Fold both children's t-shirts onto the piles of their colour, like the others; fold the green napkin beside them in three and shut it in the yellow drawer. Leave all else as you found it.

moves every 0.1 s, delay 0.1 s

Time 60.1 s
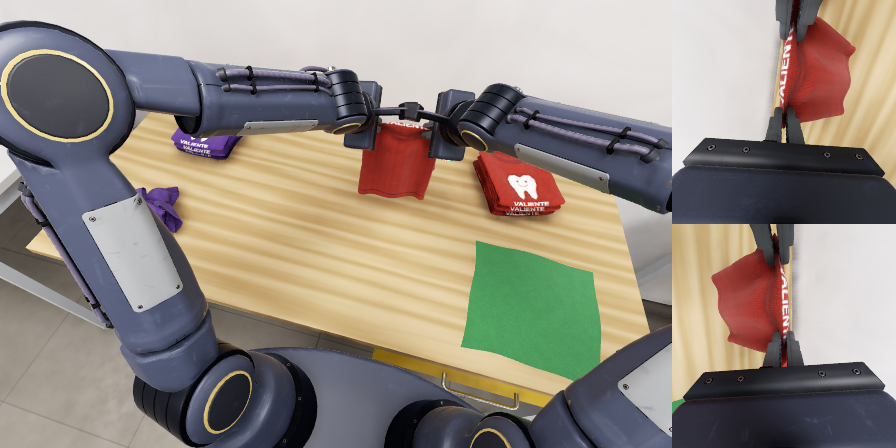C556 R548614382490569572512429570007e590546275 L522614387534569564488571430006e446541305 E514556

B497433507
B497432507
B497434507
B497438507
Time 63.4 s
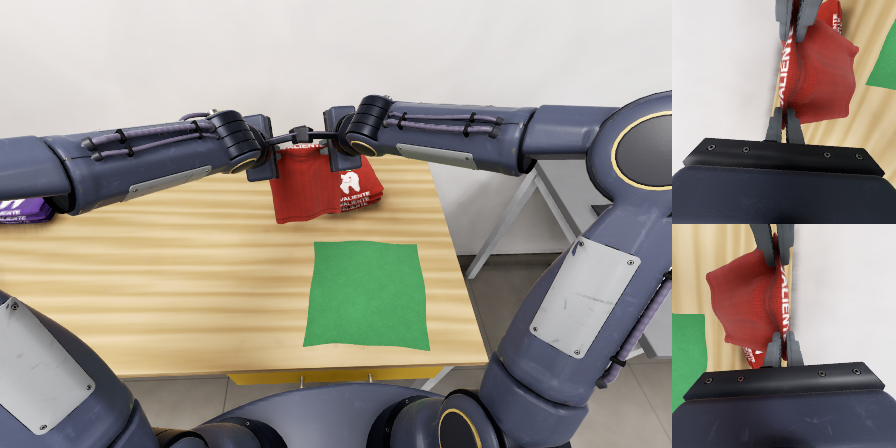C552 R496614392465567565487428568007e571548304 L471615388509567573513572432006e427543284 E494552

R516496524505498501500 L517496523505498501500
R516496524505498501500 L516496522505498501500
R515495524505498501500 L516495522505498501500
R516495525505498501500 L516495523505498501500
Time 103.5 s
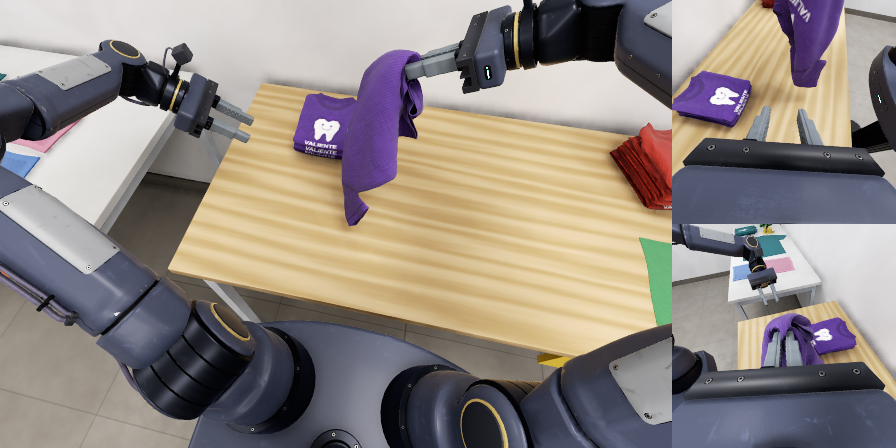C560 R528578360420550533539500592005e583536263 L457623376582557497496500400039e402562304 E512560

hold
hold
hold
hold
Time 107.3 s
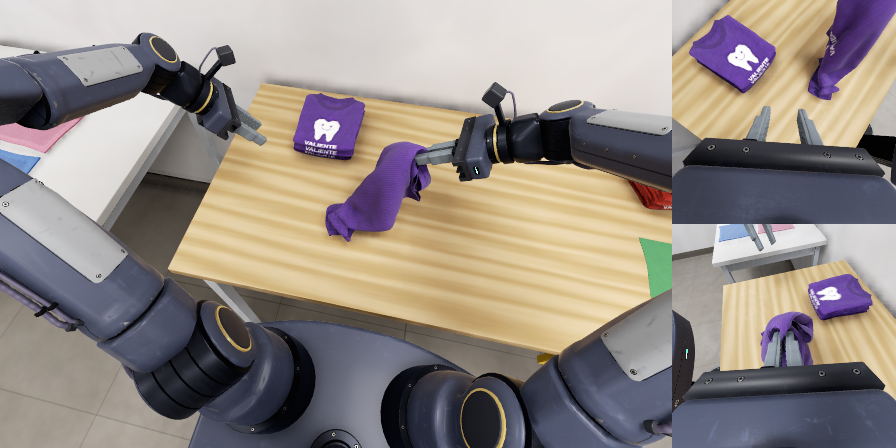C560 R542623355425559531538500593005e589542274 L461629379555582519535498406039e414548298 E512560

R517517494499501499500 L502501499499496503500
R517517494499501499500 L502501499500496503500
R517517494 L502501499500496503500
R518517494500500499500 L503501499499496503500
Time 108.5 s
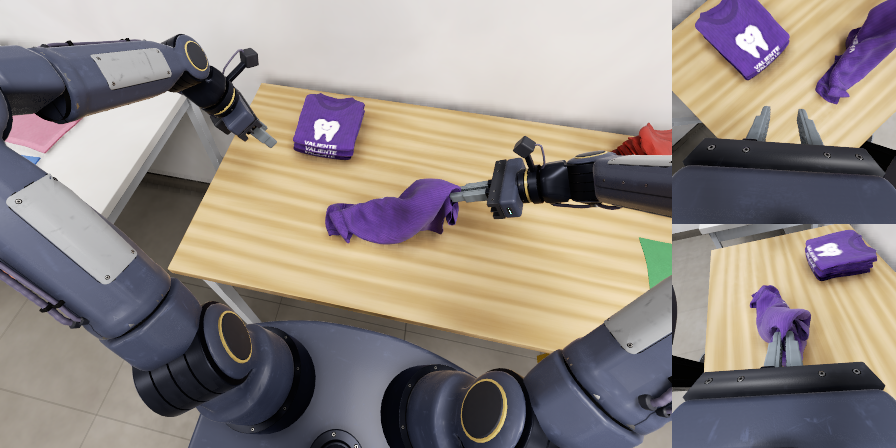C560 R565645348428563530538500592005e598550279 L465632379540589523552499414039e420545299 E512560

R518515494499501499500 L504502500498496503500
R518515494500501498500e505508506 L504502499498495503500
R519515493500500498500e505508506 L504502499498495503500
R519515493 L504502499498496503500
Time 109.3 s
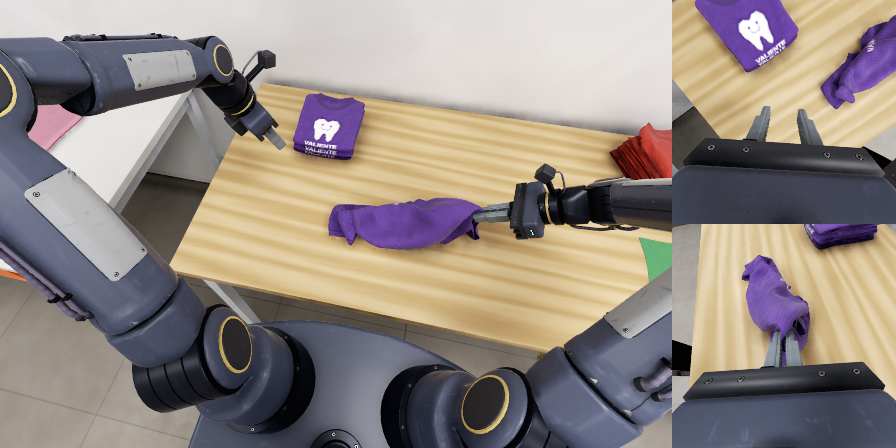C560 R581660343431566528538500593005e605558282 L469635380529593522562499422039e425544302 E512560

R518514494 L504502500498496503500
R518515494499501499500 L504502500498496503500
R519514493499501498500 L504502499498496503500
R520513493 L504503499498496502500
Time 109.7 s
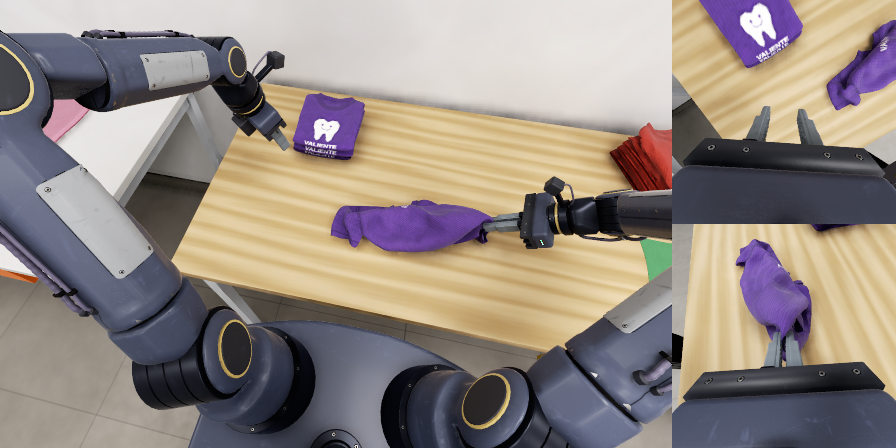C560 R588665341432568528538500592005e608562283 L471636380524595521567500425039e428544304 E512560

R520512493500500498500 L503503499498496502500
R521511493 L504503499498496502500
R521509492500500498500 L504503498499496502500
R520508493 L503503498499496501500
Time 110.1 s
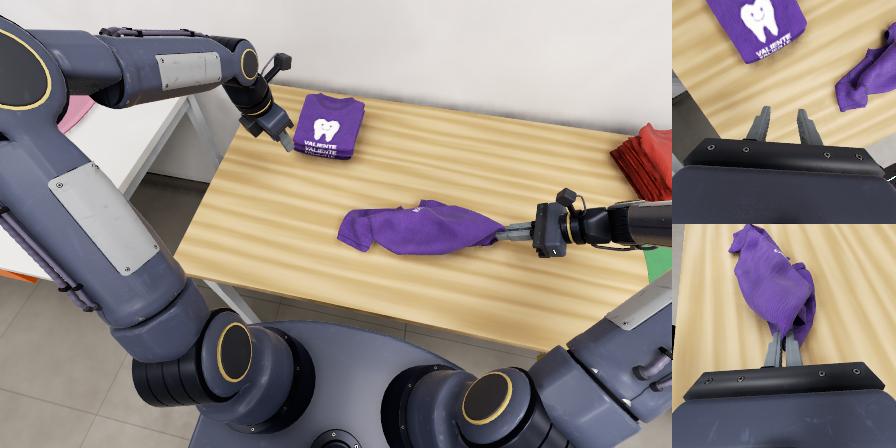C560 R597670338434570528538500592005e611566283 L472637380520596520571500430039e430544306 E512560

R516507494499500499500e503507504 L503502498499497501500
R512505495499500499500 L502502499499497501500
R508503497 L501501499499498501500
R504501498
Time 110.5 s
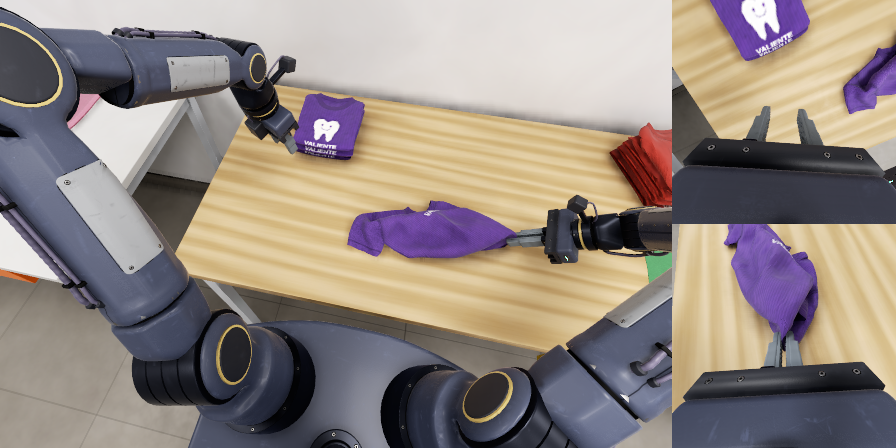C560 R603673337435571527538500592005e613568284 L473638379518597519574500433039e432544307 E512560

hold
R500499499
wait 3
L499500499
R498499500 L498500499
hold
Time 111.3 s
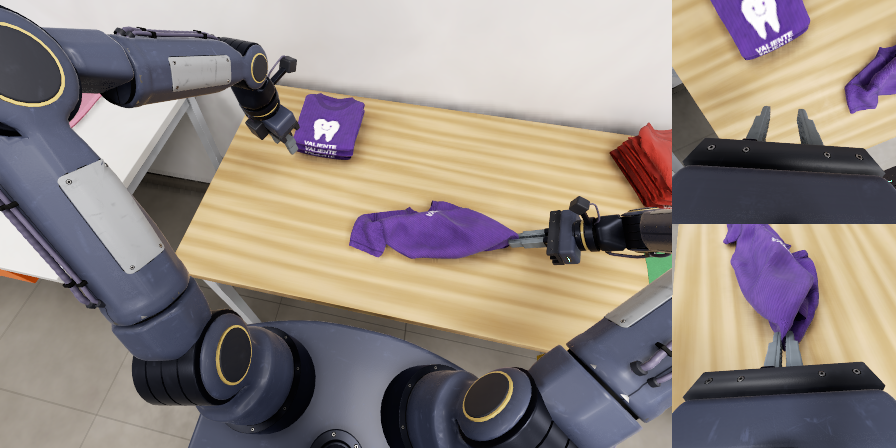C560 R603673336435571527538500592005e613568284 L473638379517597519574500433039e432544307 E512560

hold
hold
hold
R499499499500500500535
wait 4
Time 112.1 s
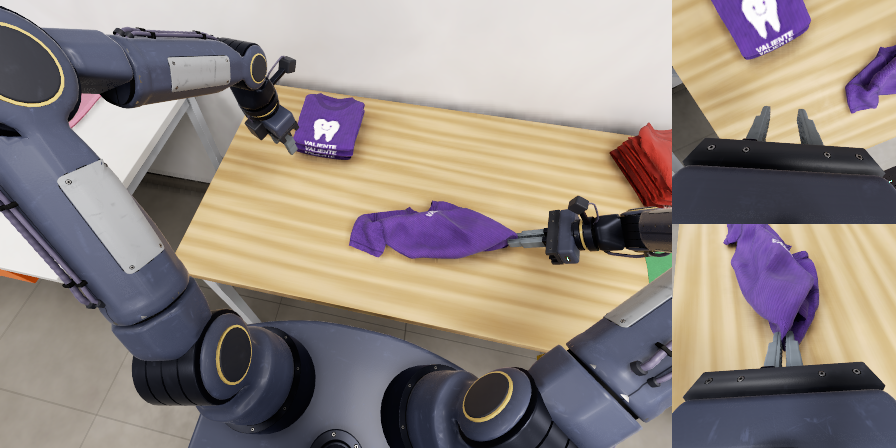C560 R603673337435571527538500593012e613568284 L473638379517597519574500433039e432544307 E512560

hold
hold
hold
hold
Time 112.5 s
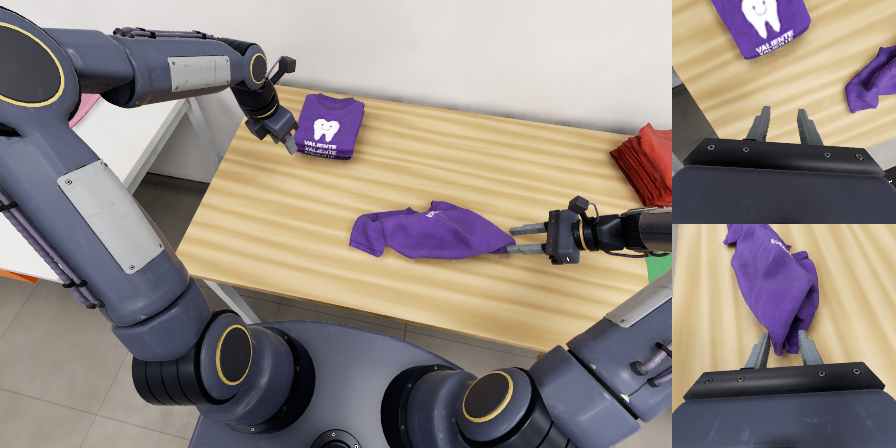C560 R603673337435571527538500592040e613568284 L473638379517597519574500433039e432544307 E512560

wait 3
R504492498 L505501498
R508485496 L511504497499500501500
R511477496500501499500 L518506495498500502500
R510474498499502497500 L523507494498500502500
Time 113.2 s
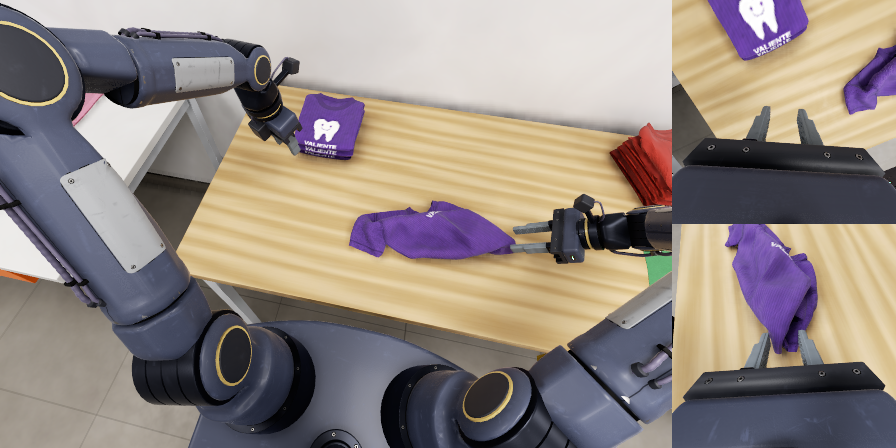C560 R605669336435571527538500592040e612565282 L476640379516597518574500433039e434545309 E512560

R504476504497505494500 L525507494499500502500
R497480509495508491500 L524506494499500502500
R494482513494509489500 L524506494499500501500
R494483513493509489500 L523506494499500501500
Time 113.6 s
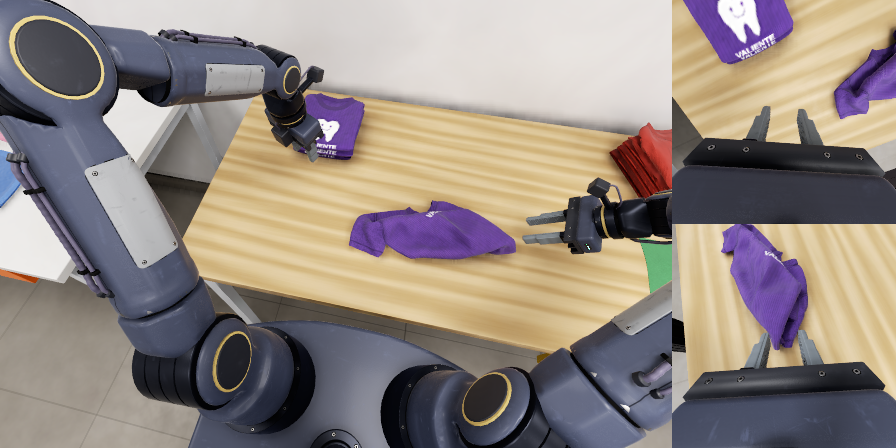C560 R606660338445578528546501589040e604555279 L487643376514598515574500433039e440545313 E512560

R494484512493509489500 L523505494499500501500
R494484513494509489500 L523505494498500501500
R493486513494510490500 L522505494
R491489515494511491500 L522506494499500501500
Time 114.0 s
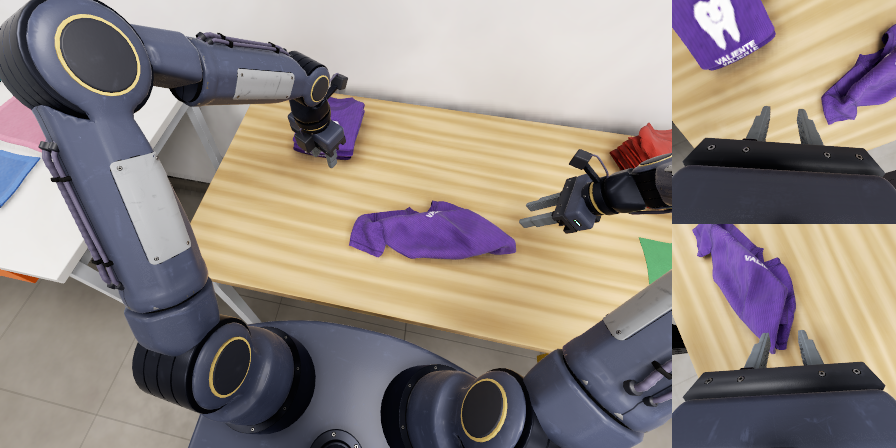C560 R604653344462589527558501581040e594548279 L497645374512598513574500433039e447547316 E512560

R488495516494512493500 L521506494
R486499517493512494500 L519506495
R485501518493512494500 L519505495499500500500
R485500519493513494500 L520505495
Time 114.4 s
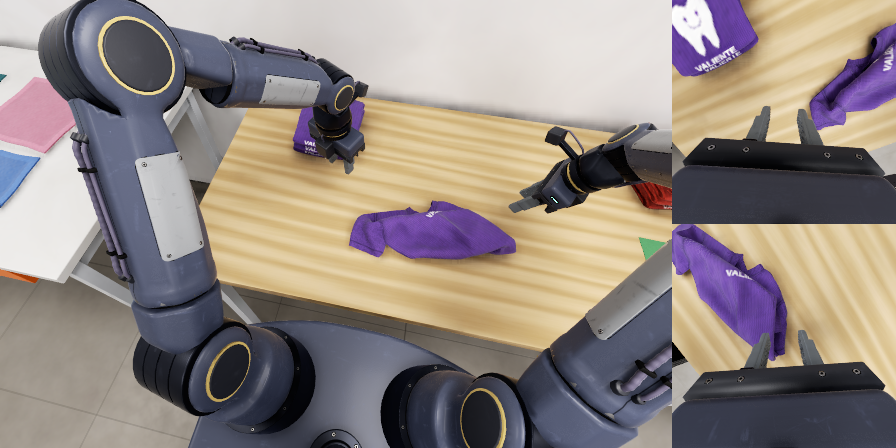C560 R599651352476594523571501570040e584546285 L506648372511599512574500433039e453548319 E512560

R485501518494513494500e471503522 L519506494499500501500
R486500517494512494500 L519506494
R486500516494512495500 L518505495
R488500514495510496500 L515504496500500500500
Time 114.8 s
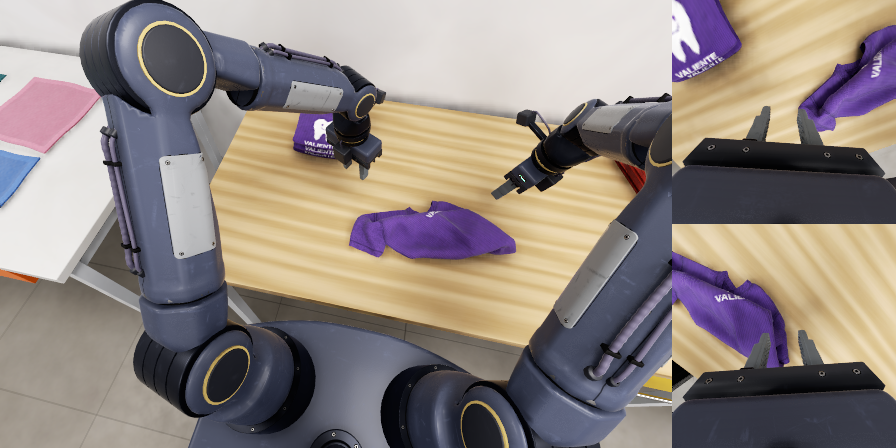C560 R594652360488598517583501555040e573548293 L515651370510599511574500433039e459550321 E512560

R491500509496507497500 L511503497
R494500506497505497500 L508502497
R497500503 L503500498499500500500
R498499500500501500500
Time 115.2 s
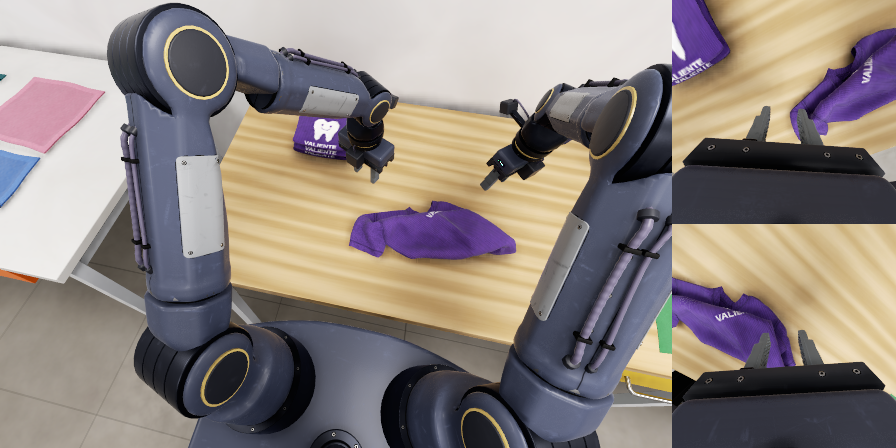C560 R590652364494599512588500547040e567549297 L519652369510599511574500433039e462551322 E512560

R500499499 L500499499500500500500
hold
hold
hold
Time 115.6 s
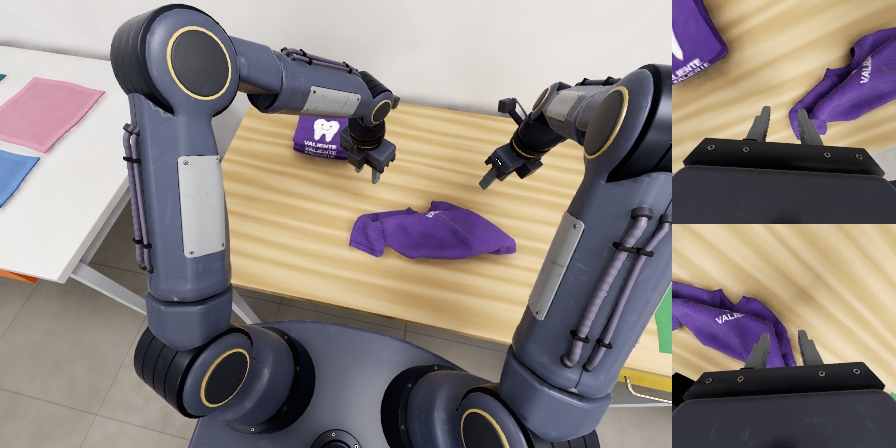C560 R590652364494599512589500546040e568549297 L519652369509599510574500433039e462551322 E512560

R497501499499503500497 L500501498500497500500
R496503500499506500500 L501504497500494500500
R494506501498510499500 L503507496499490501500
R492508500498512499500 L503508495498486501500
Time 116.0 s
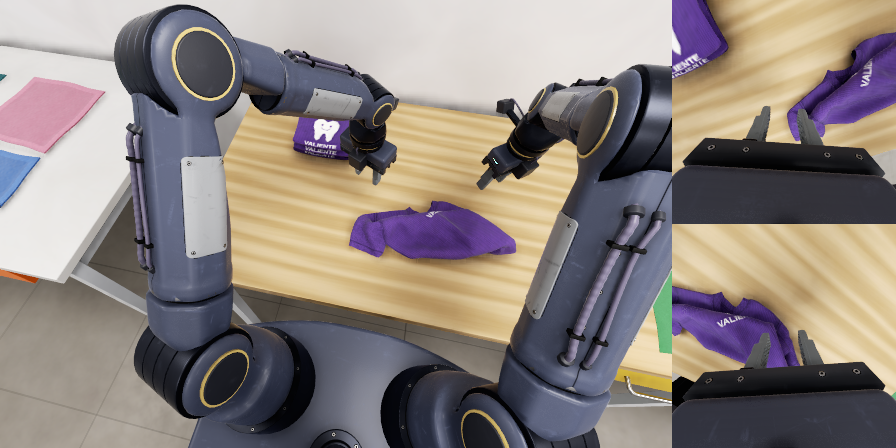C560 R589654364495599511592500539037e565550299 L520654368508599510579500439039e464552322 E512560

R490509500498513500500 L504508494498485500500e510504502
R491508500498514500500 L504508494499485500500e510504502
R491508501497514500500 L504509494499485501500
R491509501497514500500 L504509494499485501500
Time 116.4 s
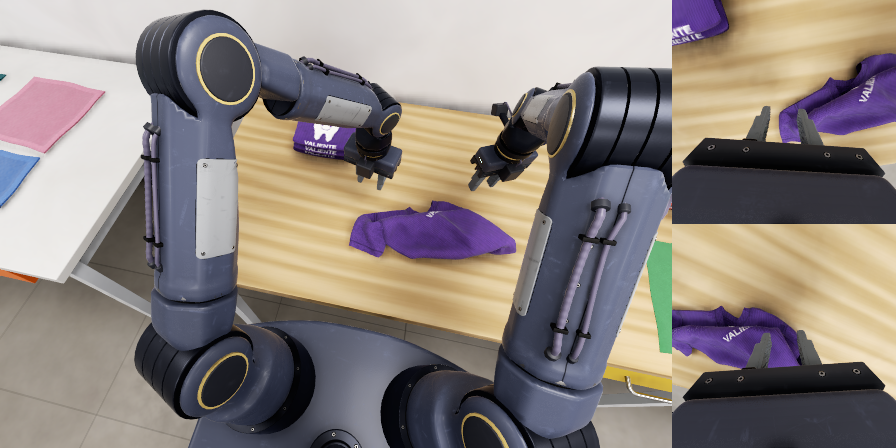C560 R585658365497600508598501519037e560553302 L522658366505599509591499459039e469553322 E512560

R491509501498514500500 L504509495499485500500
R491508501498513499500 L504508494499485500500
R491508500497513499500 L504508494498485500500
R491509500497514500500 L504508494498485501500
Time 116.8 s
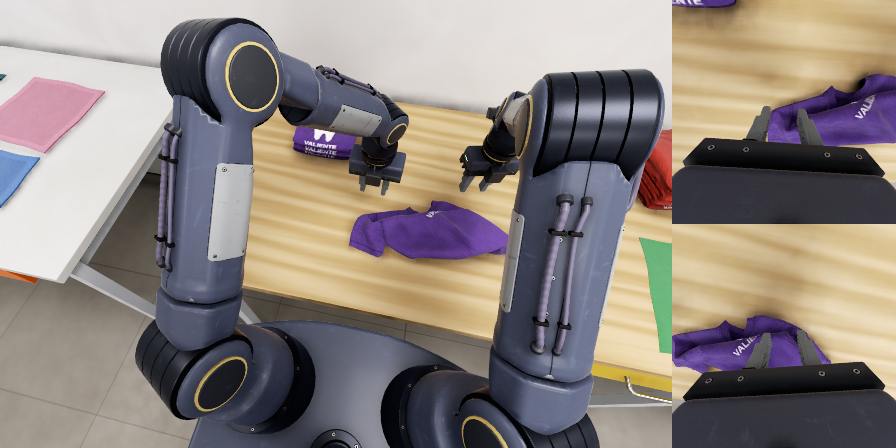C560 R581662365499600504600501496037e555556306 L524662364502600508598499483039e475554322 E512560

R491509501498514500500 L504509495499485501500
R491509500498513500500e486511509 L504509494499486500500
R491510500498513500500 L503511494499486500500
R491512500498513500500 L504512494498486500500
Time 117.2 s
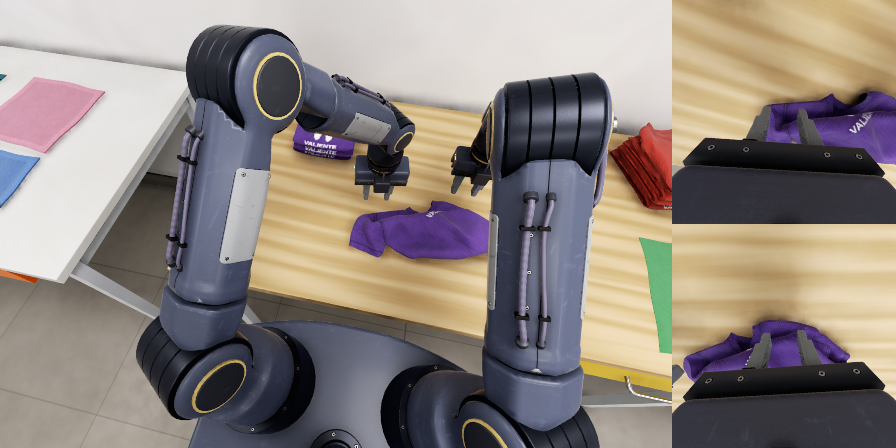C560 R578666366500600501598501479037e549560309 L526666362500600506600500502039e480555321 E512560

R494515499498508500500 L504516494499491501500
R494518498499503500500 L503519494
R495518498 L502521494
R496517497 L501519495
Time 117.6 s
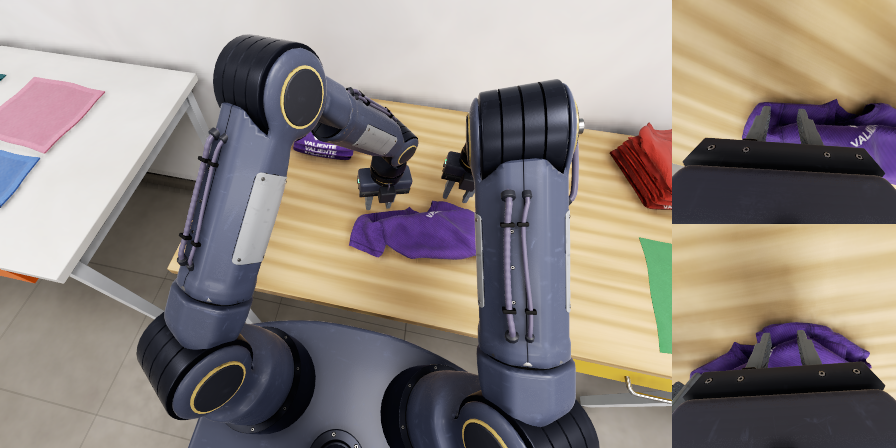C560 R575674366500600499596500472037e548565312 L527674360499600505600501510039e485559323 E512560

R497513498 L501515496
R498509498 L501509497
L500504498
R499501499
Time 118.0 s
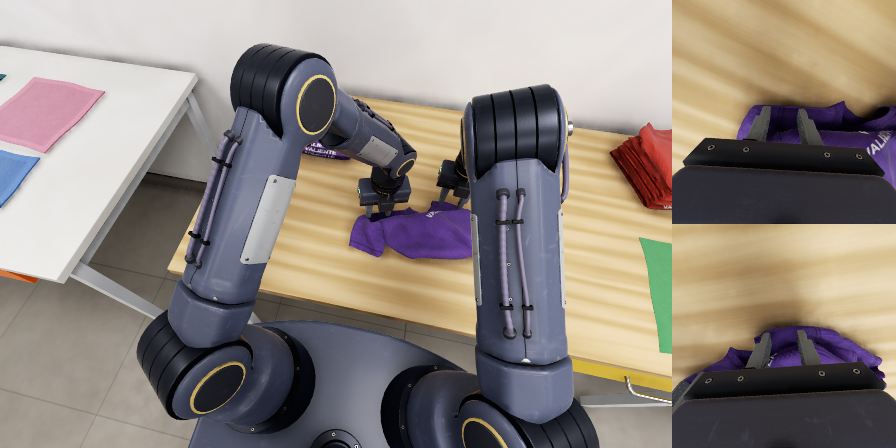C560 R574678365500600499596500472037e548567313 L528679359499600505600501510039e487562324 E512560

hold
hold
R500501499 L500502499500500499500
R500504499 L500504499
R500506499501500499500 L500505499
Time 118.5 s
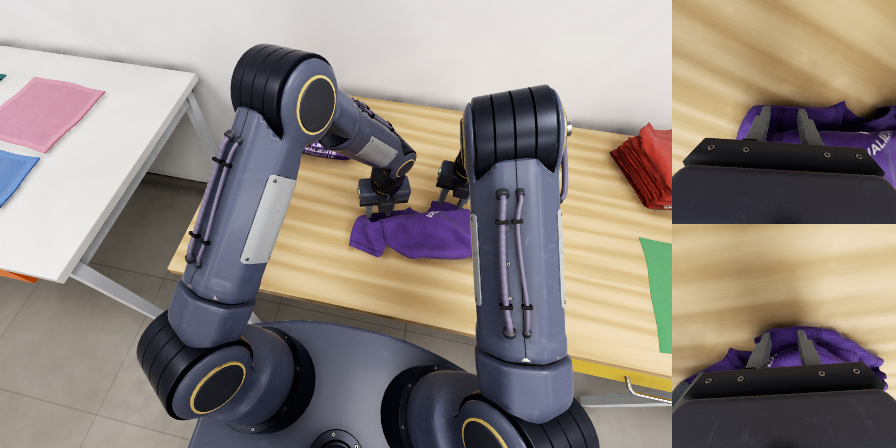C560 R574679365500600499596500472037e548567314 L528680359500600505600500510039e487562324 E512560

R500506500 L500504500
R500504499 L500502499500500500497
R500501499 L500500499500500499496
L500499499500500499509
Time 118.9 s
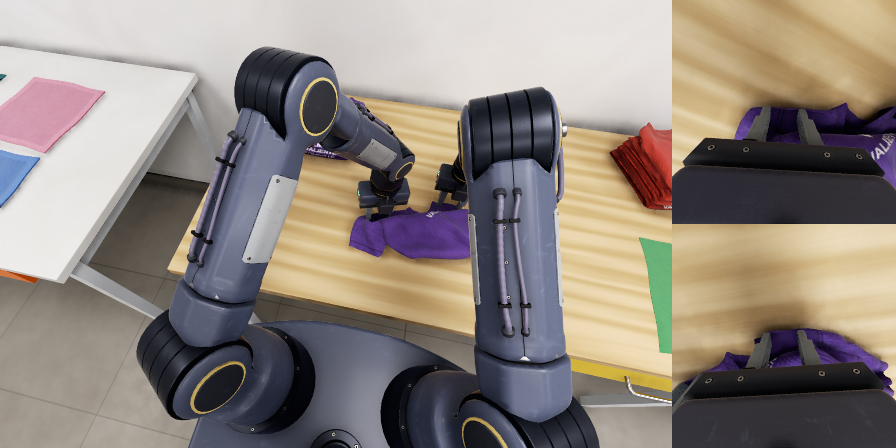C560 R575681365501600500596500472037e548568314 L528681359500600505600500510038e487563325 E512560

L499499499500500500500
hold
L500500499
hold
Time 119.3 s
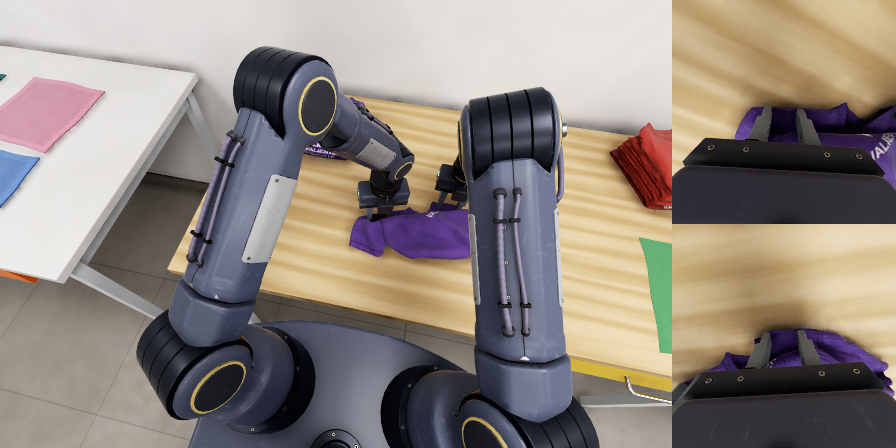C560 R575681365501600500596500472037e548568314 L528681359500600505600500510037e487563325 E512560

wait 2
R500500499
R500501499 L499501500
R499502499 L500502500
R499502499 L500503499
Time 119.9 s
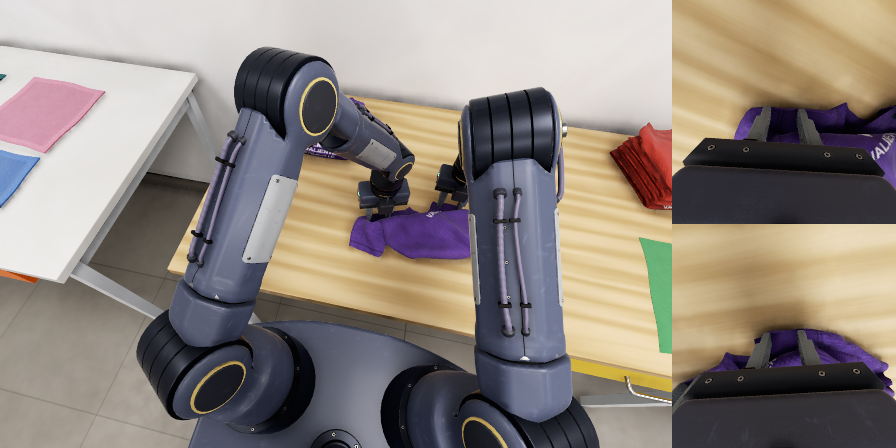C560 R575682365501600500596500472037e548568315 L528682359500600505600500510037e488563325 E512560

R500502499 L500502499
R500503499 L499502499
L499502500
R500502499 L499502499
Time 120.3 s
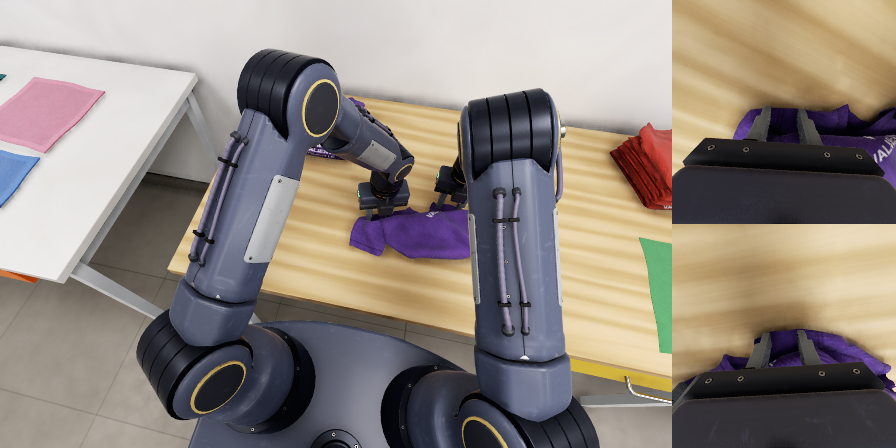C560 R575683365500600500596500472037e548569315 L528683359500600505600499510037e488564325 E512560

L499502499
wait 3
R500502499
hold
hold
R500502499500500500490 L499502499500500500490
R500502499500500500490 L499502499500500500490
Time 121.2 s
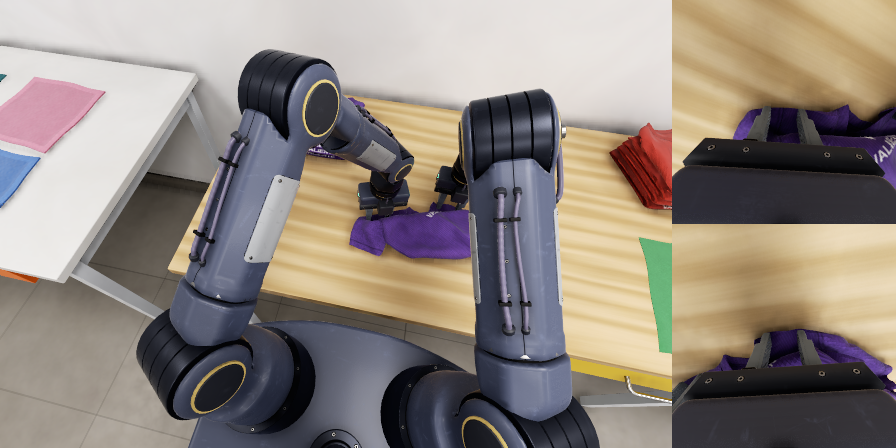C560 R575683366500600500596500472037e549569316 L528683359500600505600499510037e488564326 E512560

R500502499500500499490 L499502499500500500490
hold
R500501499500500499490
R500502499500500499490 L500502499500500500490
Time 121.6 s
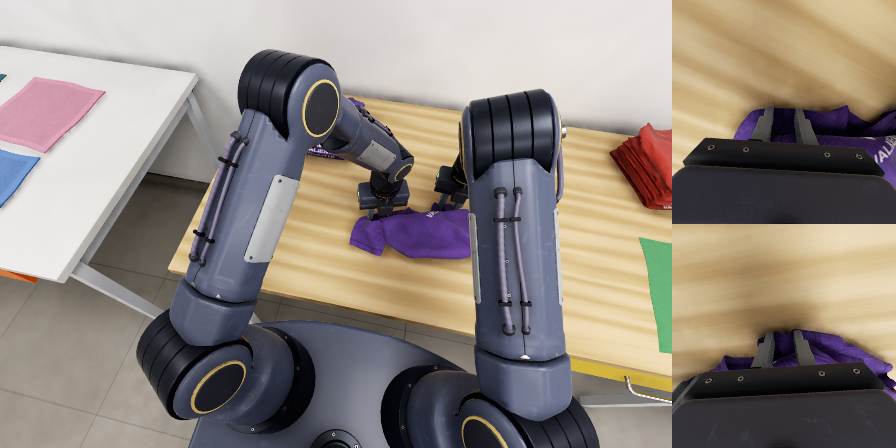C560 R575683366500600500596500472018e549569315 L528683359500600505600499510028e488564326 E512560

R501502499500500499491 L500502499500500500490
R501501499500500499491 L499502499500500500491
R501502499500500500495 L499502499500500500491
L499502499500500500495
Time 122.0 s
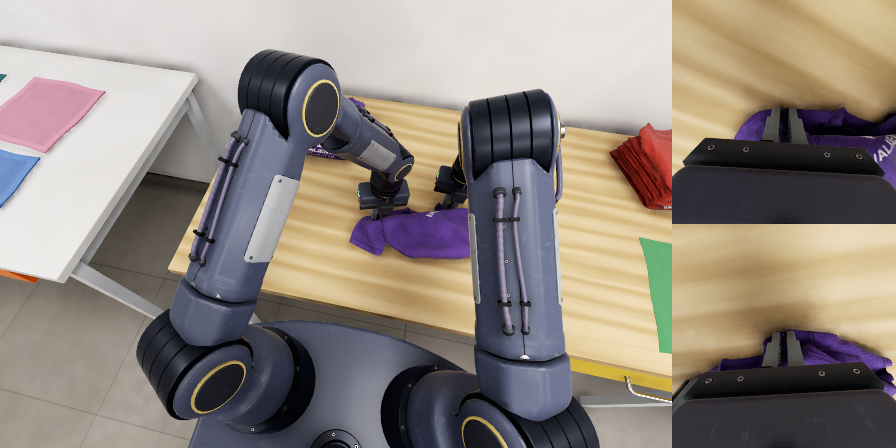C560 R575683366500600500596500472004e548569315 L528683359500600505600499510009e488564326 E512560

hold
hold
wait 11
R502495497501501499500 L500497500501500500500
R503487496503502499500 L500490501502500500500
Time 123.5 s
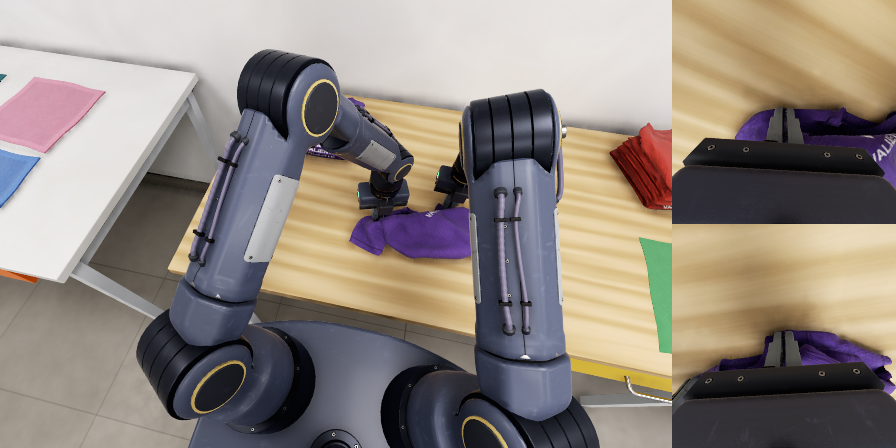C560 R575683366500600501596500472004e549569315 L528683359500600505600499509004e488564325 E512560

R503476496505503498500 L499480501504501499500
R503469495506503498500 L499473502504502499500
R504466495506503499500 L500470503504502499500
R505466495506503499500 L501471503504501499500
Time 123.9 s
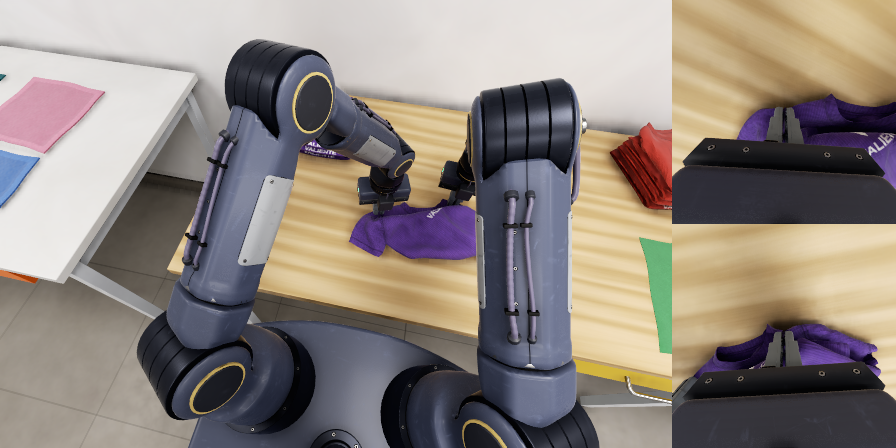C560 R576672364502600508595500468004e548559307 L528674360501599510600498507004e485557321 E512560

R505467494507503499500 L502471501506501499500
R504467493508503499500 L503470500507501499500
R504466492509503499500 L504468499508502499500
R504467492509503499500e498479473 L505469499509502499500
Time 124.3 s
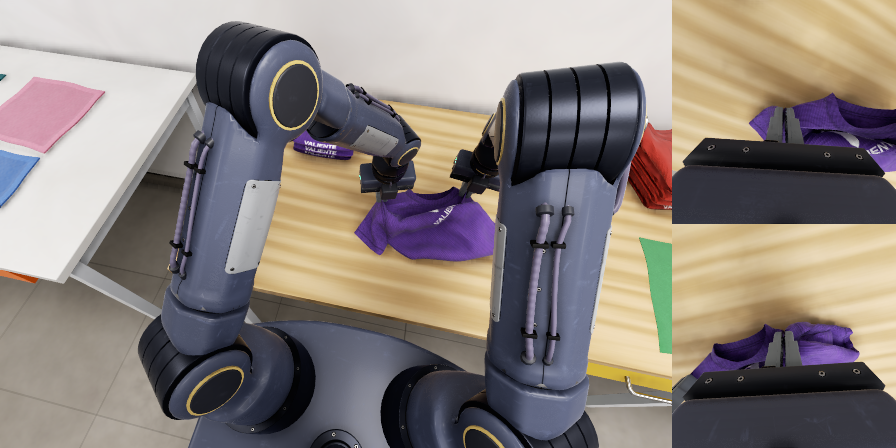C560 R578658362504598519593503464004e549548296 L529661361504598519600495505004e482549313 E512560

R505468492509503499500 L505469498509501498500
R505467492509503499500 L506468498509501498500
R504467492508503499500 L505468498509502499500
R504466492509503499500 L505468499509502499500
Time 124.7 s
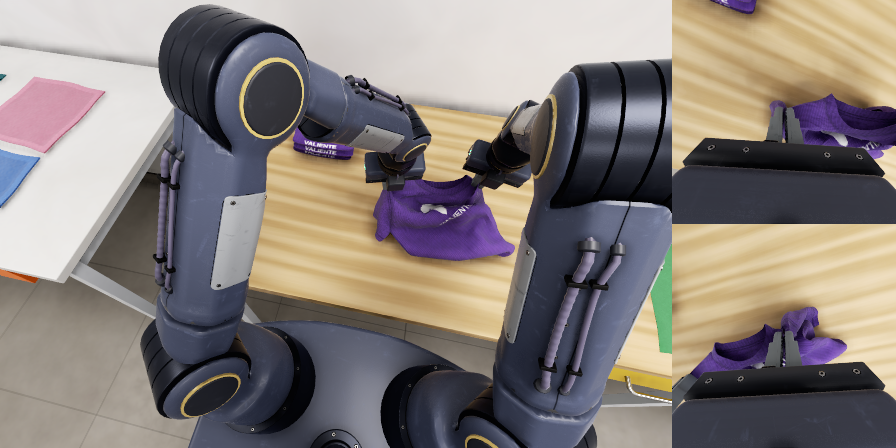C560 R580644359506595531592507461004e549539283 L532648361506595531600492502004e480542303 E512560

R504468492509503499500 L504469498509501499500
R504467492509503498500 L505468498509501499500
R504467491508503498500 L505468497509501499500
R504467490508503499500 L505469496509502498500
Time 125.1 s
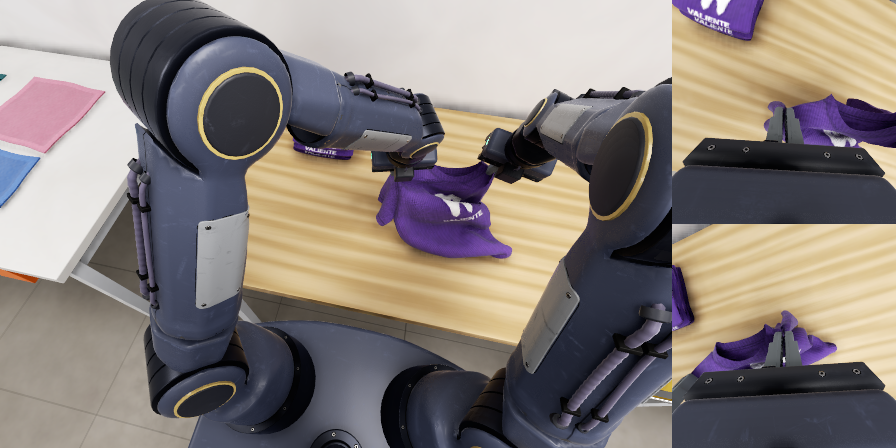C560 R582630356510590543590510458004e550533269 L534635360509590543600491499004e477537294 E512560

R503467489508502499500 L504468493509501498500
R502469488508501499500 L502469491508500499500
R502468486507500498500e501494465 L502468489507500499500
R502469485507500498500e499496466 L501469489506500498500
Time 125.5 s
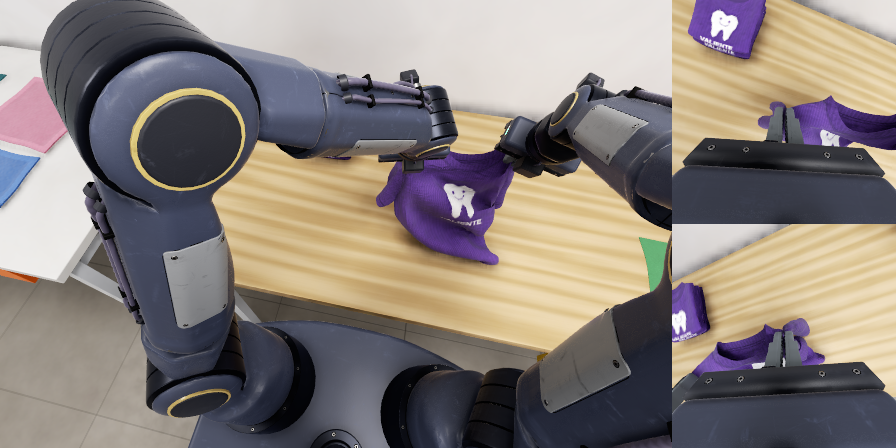C560 R584617351512584553589514457004e551529254 L536621358511584554599489497004e473533285 E512560

R501469485507500498500 L501469488507500498500
R501468485507500498500 L501468488507500499500
R501468485507500499500 L502468487507500499500
R502469486507500499500 L502469488507500498500
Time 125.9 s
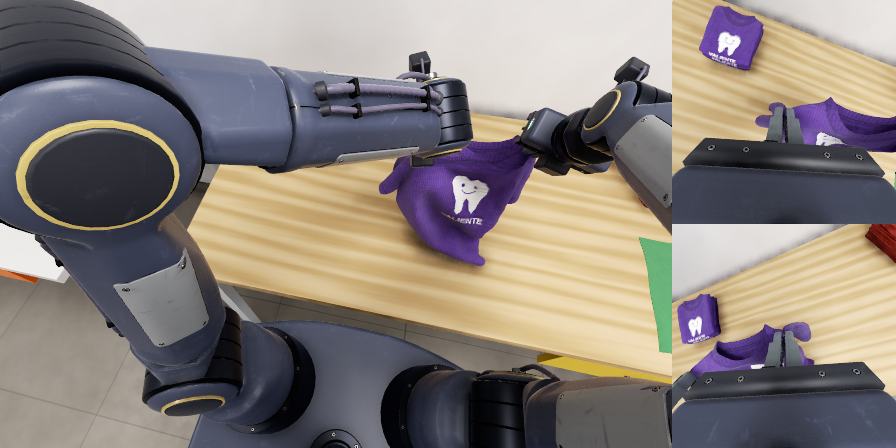C560 R585604345514578561590516459004e550529239 L536608353513578562599487495004e467531279 E512560

R502468485507500498500 L501469487507500498500
R501469484506501498500e479505476 L500469487507500499500
R500469483505501499500e472506482 L500468485505500499500
R499470483503500499500e468507488 L499469484503500499500
